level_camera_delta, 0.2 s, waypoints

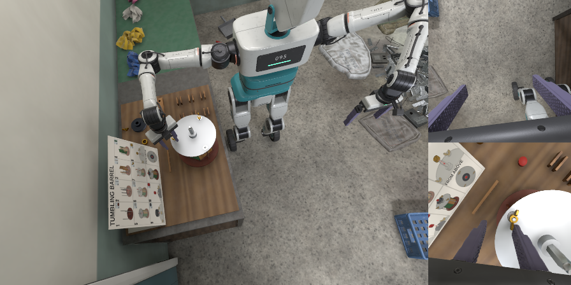R -298 949 420, 0 100 1, 75 0 67, 50. L 573 923 489, 0 100 0, -98 0 -21, 128. Base. Camera 1163, -9 91 40, 100 10 0

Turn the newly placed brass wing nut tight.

R486500491499500500499 L500500500 B500500500
